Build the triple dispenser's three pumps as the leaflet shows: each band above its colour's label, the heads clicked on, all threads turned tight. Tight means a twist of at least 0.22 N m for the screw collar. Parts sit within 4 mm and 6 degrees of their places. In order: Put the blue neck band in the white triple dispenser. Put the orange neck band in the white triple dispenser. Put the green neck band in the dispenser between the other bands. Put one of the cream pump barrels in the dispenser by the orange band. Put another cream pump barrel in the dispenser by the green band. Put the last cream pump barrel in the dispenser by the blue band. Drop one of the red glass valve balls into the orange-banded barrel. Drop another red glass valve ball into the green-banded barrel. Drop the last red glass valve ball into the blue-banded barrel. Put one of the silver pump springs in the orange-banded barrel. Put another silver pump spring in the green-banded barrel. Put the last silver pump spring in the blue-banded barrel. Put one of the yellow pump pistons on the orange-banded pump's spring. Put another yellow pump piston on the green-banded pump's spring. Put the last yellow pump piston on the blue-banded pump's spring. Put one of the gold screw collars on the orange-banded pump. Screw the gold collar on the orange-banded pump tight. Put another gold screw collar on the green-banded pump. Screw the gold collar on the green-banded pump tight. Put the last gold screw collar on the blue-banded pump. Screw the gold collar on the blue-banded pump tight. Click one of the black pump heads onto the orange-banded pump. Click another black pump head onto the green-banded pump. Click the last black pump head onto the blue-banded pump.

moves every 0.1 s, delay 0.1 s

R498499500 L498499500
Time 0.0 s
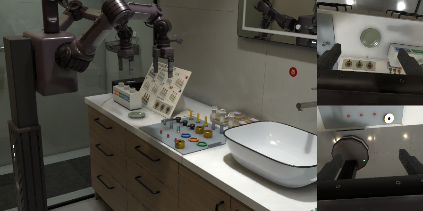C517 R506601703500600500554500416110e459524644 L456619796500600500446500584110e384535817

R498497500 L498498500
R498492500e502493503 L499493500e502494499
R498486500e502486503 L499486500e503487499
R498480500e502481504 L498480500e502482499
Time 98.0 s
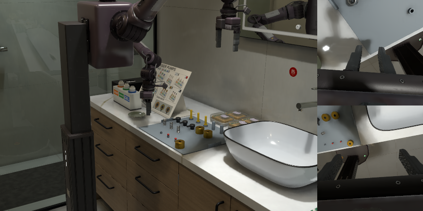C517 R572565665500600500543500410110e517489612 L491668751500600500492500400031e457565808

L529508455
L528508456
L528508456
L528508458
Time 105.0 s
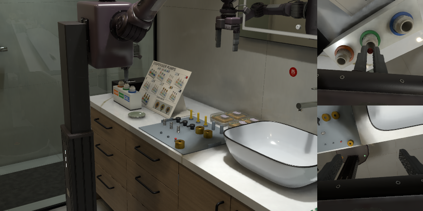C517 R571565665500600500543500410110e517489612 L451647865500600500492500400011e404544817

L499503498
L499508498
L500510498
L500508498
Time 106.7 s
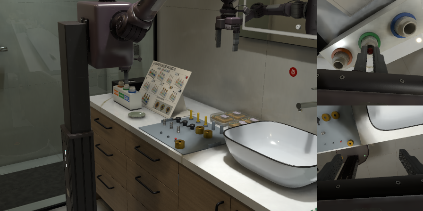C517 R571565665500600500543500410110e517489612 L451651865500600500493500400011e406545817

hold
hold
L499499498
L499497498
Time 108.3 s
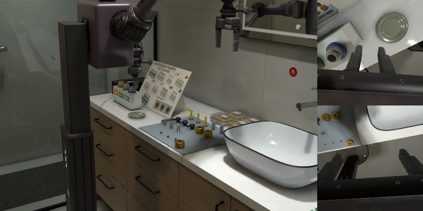C517 R571565665500600500543500410110e518489612 L469649824500600500492500400030e403544817

L521505451e527503506
L522505451e530505506
L521506450e534507505
L521505451e538509503
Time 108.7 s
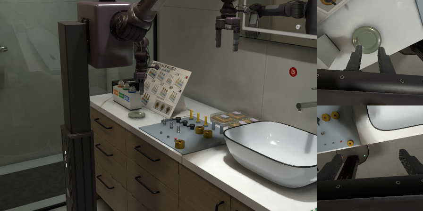C517 R572565665500600500543500410110e517489612 L479652802500600500492500400030e414546819

L521505452e541509501
L521505451e544511498
L521505451e547512494
L521505451e549514489
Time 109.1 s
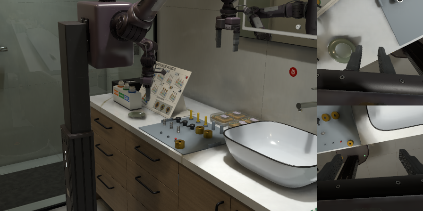C517 R572565665500600500543500410110e517489612 L489655778500600500492500400030e437552818

L521506451e549513486
L521506452
L521505452
L521505451
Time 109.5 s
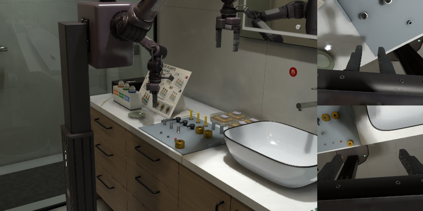C517 R572565665500600500543500410110e517489612 L499658756499600500492500400030e458558810

L521505452
L521505452500500499500
L521506452
L520507453
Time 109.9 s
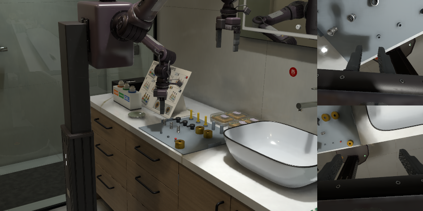C517 R572566664500600500543500410110e517489612 L508661734500600500492500400030e476565795

L520510453
L519514454
L518519458
L516522463
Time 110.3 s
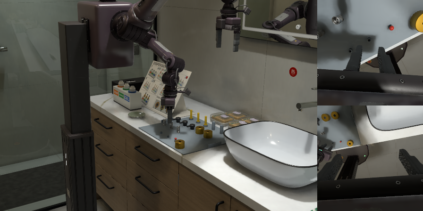C517 R572566664500600500543500410110e517489612 L516666716500600500492500400030e485569780

L512519472
L507514482
L502507492
hold
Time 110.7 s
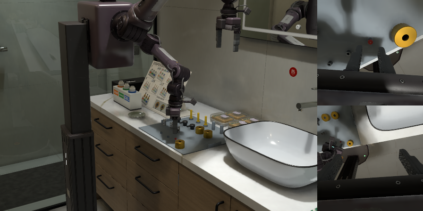C517 R572566664500600500543500410110e517489612 L521674704500600500492500400030e489575764

hold
hold
hold
hold
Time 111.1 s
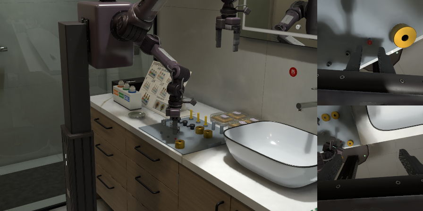C517 R572566664500600500543500410110e517489612 L521674705500600500492500400030e489575764

L499500501
L499501502
L498500502
hold
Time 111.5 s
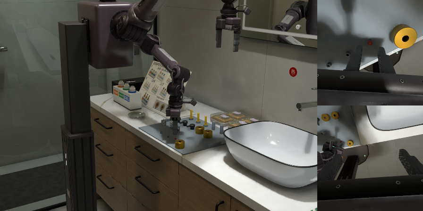C517 R572566664500600500543500410110e517489612 L521674705500600500492500400030e489575765

hold
hold
L500507500
L501514500
L500515500
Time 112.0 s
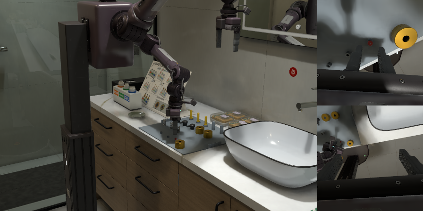C517 R572566664500600500543500410110e517489612 L522676705500600500492500400030e489576763

L500513500500500500480
L499510501
L498507501
L498503500
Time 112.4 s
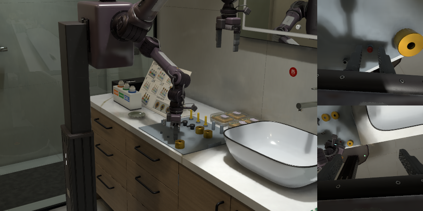C517 R572566664500600500543500410110e517489612 L522682705500600500492500400030e488578761

hold
hold
L499499501500500500497
hold
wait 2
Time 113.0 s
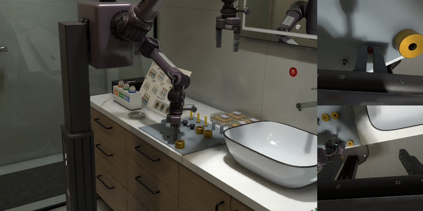C517 R572566664500600500543500410110e517489612 L522682705500600500492500400011e488578761

L498489502
L496480506
L491480519e499487523
L485484533
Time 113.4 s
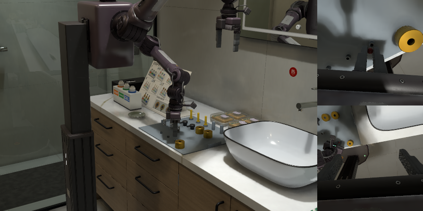C517 R572566664500600500543500410110e517489612 L521677707500600500492500400011e488576764

L480487542
L478489546
L478489548
L477490548
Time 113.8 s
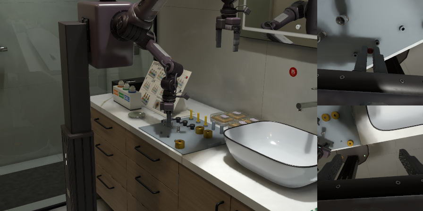C517 R572566665500600500543500410110e517488612 L512671729500600500492500400011e480569787

L477490548
L477490548
L478489549
L478490549
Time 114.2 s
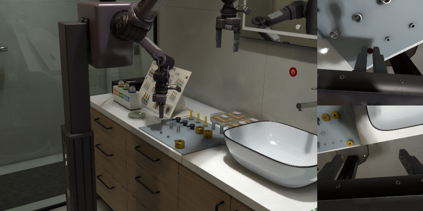C517 R572566664500600500543500410110e517489611 L503666750500600500492500400011e465563804

L478490549
L477490548e461480523
L477490548
L478489548
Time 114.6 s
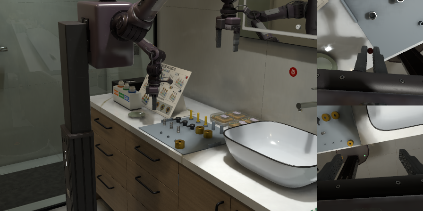C517 R572566665500600500543500410110e517489612 L494663769500600500492500400011e451556813

L478489548
L478490548
L478490547
L478490547
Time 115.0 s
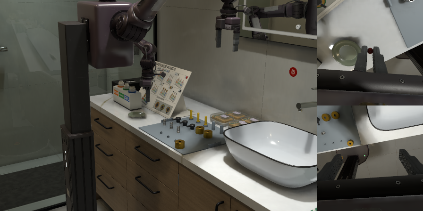C517 R572565665500600500543500410110e517489612 L484658794500600499492499400011e426548819

L479489548
L478489548
L478490547
L478490547
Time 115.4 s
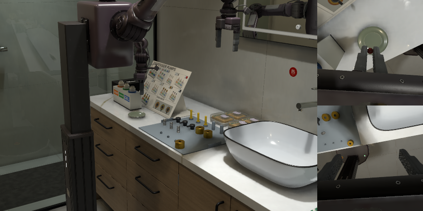C517 R571565665500600500543500410110e517489612 L476654812500600499492499400011e414546819

L478489547
L478489547
L479490546
L481490543
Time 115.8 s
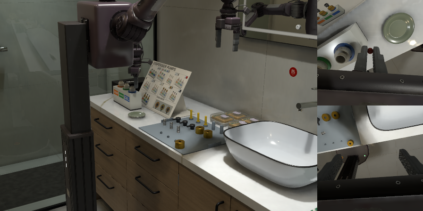C517 R571565665500600500543500410110e517489612 L465649837500600499492499400011e403544817

L485492533
L489494522
L494496510
hold
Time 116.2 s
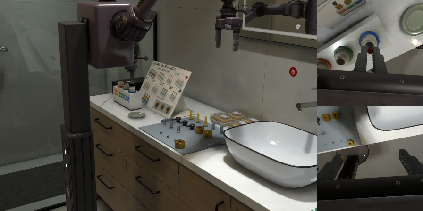C517 R571565665500600500543500410110e517489612 L461647848500600499492499400011e402544816

hold
hold
hold
L500500498
hold
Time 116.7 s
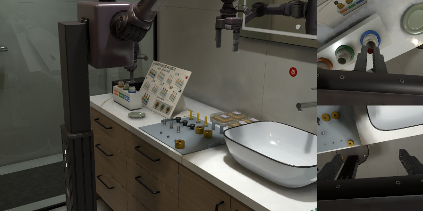C517 R571565665500600500543500410110e517489612 L461646848500600500492500400011e402544816

L500499498
hold
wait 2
L500504498
L500509498
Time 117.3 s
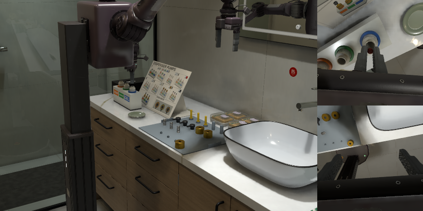C517 R571565665500600500543500410110e517489612 L461647848500600500492500400011e403544816

L499509498
L500507499
L499504499
hold
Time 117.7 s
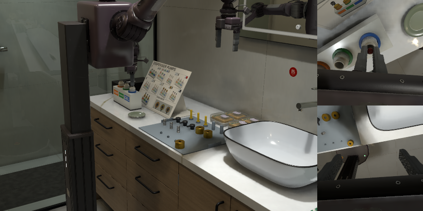C517 R571565665500600500543500410110e517489612 L461651847500600500492500400011e404544817

hold
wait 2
L500499499500500500514
hold
hold
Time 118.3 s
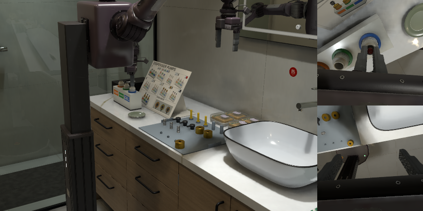C517 R571565665500600500543500410110e517489612 L461651847500600500492500400011e404544817

hold
hold
hold
L500493498
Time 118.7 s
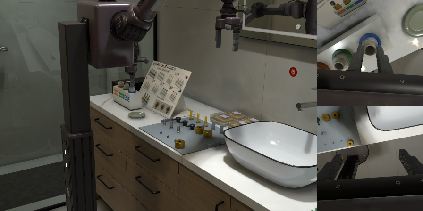C517 R571565665500600500543500410110e517489612 L461651847500600500492500400025e404544817

L500484496
L504483490501500500512
L511491479
L518501468500500500500
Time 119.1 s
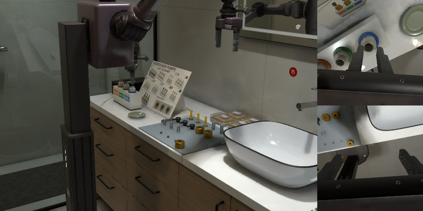C517 R571565665500600500543500410110e517489612 L463646845500600500492500400025e402544816

L524509460e517500506
L527512455e522501506
L527512454e526503506
L526513453e530503506
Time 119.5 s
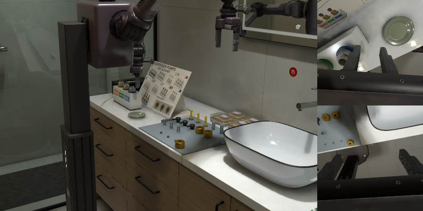C517 R571565665500600500543500410110e518488612 L472649829500600500492500400037e408544818

L526513453
L526513454
L526513454
L527513454
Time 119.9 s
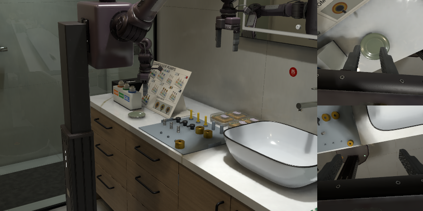C517 R572565665500600500543500410110e517489612 L484656809500600500492500400037e422546820

L526513453
L526513454
L526513454
L526512455
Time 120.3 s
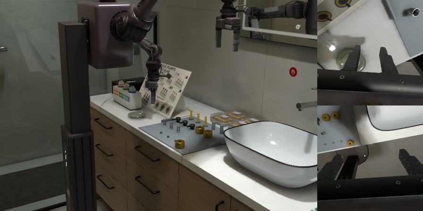C517 R572565665500600500543500410110e517489612 L497663786500600500492500400037e445554816

L525512456e543515481
L521511463e537511481
L515508472
L509504484
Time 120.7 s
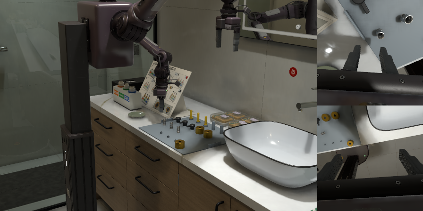C517 R572565664500600500543500410110e517488612 L507668768500600500492500400037e461559808

L502501494
hold
hold
hold
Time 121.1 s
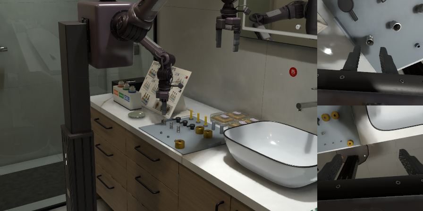C517 R572566664500600500543500410110e517489611 L509669765500600500492500400037e462560807

hold
hold
L499499501
hold
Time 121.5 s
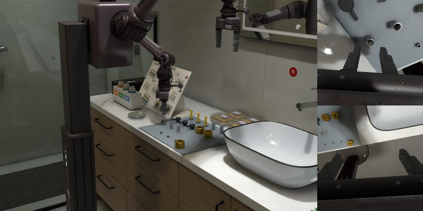C517 R572566664500600500543500410110e517489612 L509669765500600500492500400037e462560807

hold
hold
L500510500
L501519499
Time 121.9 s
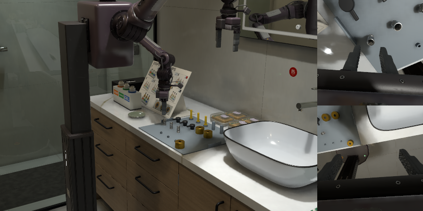C517 R572565664500600500543500410110e517488612 L509671766500600500492500400037e462561807

L500521499
L500519500500500499478
L500514500
L498509500
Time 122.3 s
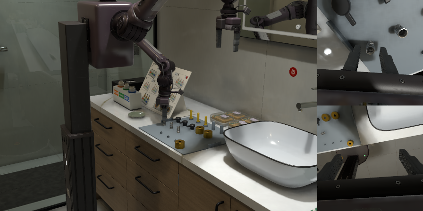C517 R572566664500600500543500410110e517489612 L510678765500600500492500400037e463565805

hold
L499500500
hold
hold
hold
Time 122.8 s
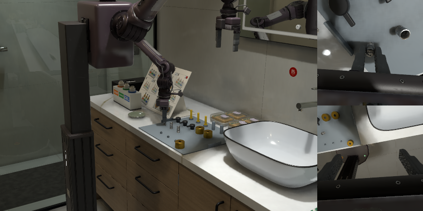C517 R572566664500600500543500410110e517489612 L510680765500600500492500400017e463566804

hold
L498489501
L496479503
L488477511
L479480520
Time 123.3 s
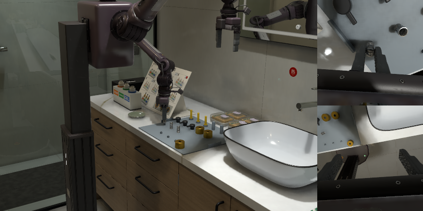C517 R572566664500600500543500410110e517488612 L509676766501600500492500400017e462563806

L470484530
L464487535
L462488537
L462489537
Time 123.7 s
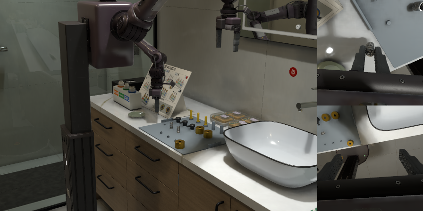C517 R572565665500600500543500410110e517489611 L495667780501600500492500400017e441555817

L463489537
L463489536
L463488537
L465488538
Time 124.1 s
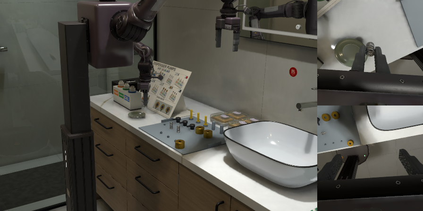C517 R572565665500600500543500410110e517489612 L479663797501600500492500400017e419549819

L466487539
L468486540
L470486542
L472486543
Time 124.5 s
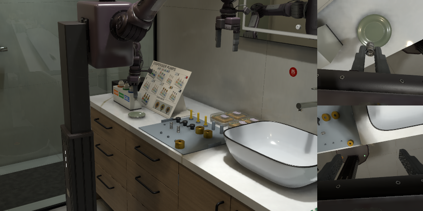C517 R571565665500600500543500410110e518489612 L465657815501600500492500400017e401544816

L475485543
L477484545
L480484546
L481484546
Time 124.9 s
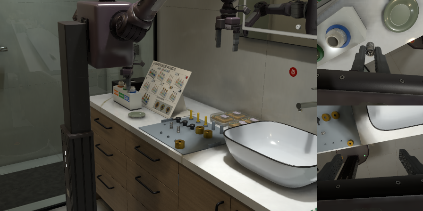C517 R571565665500600500543500410110e518489612 L455651833501600500492500400017e394543813

L482484546
L482485547
L482488548
L482491548
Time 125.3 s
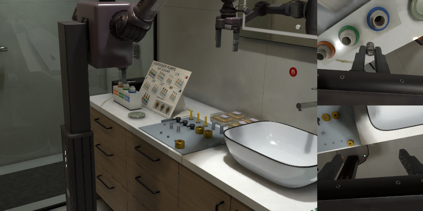C517 R571565665500600500543500410110e518489612 L446644857501600500492500400017e396543814

L482494547
Re501500503 L483495544e533502511
L487497535
L492496525
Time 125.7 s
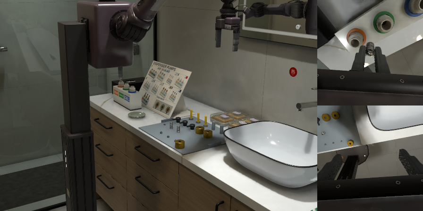C517 R571565665500600500543500410110e517489612 L440643875501600499492499400017e405544817

L494499510
hold
L498499498
hold
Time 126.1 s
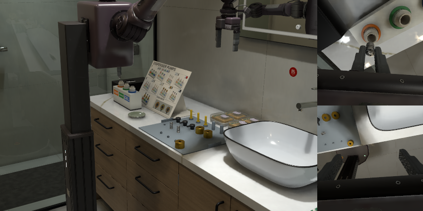C517 R572565665500600500543500410110e517489612 L438642883501600500492500400017e411544818

hold
hold
L500499498
L500498497
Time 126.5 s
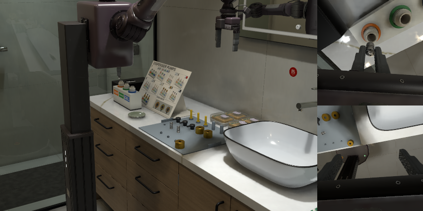C517 R571565665500600500543500410110e517489612 L438642883500600500492500400017e411544818

hold
L500498497
hold
hold
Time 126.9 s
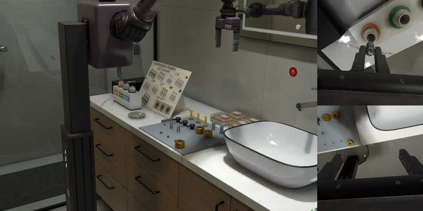C517 R571565665500600500543500410110e517489612 L438642882501600500492500400017e410544818

L505505498
L509510498
L507507498
hold
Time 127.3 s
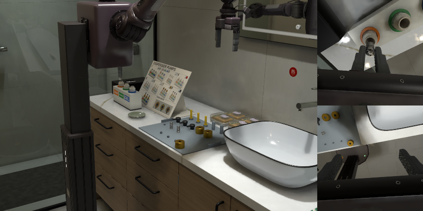C517 R571565665500600500543500410110e517489612 L441645882500600500492500400017e413545819

hold
hold
hold
hold
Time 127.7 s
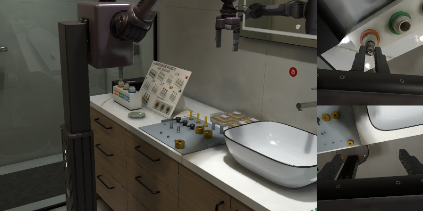C517 R571565665500600500543500410110e517489612 L441645882501600500492500400017e413545819

hold
hold
hold
L499498498
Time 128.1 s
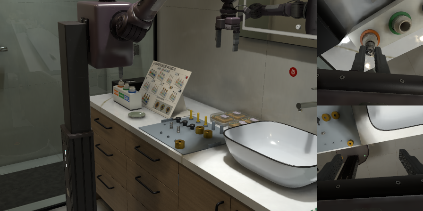C517 R572565665500600500543500410110e517489612 L441645882500600500492500400017e413545819

hold
L499499498
L499504498
L499510498
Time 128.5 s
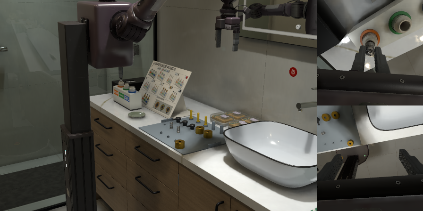C517 R571565665500600500543500410110e517489612 L440645882501600500492500400017e413545819

L500512499
L500512498
L499507498
hold
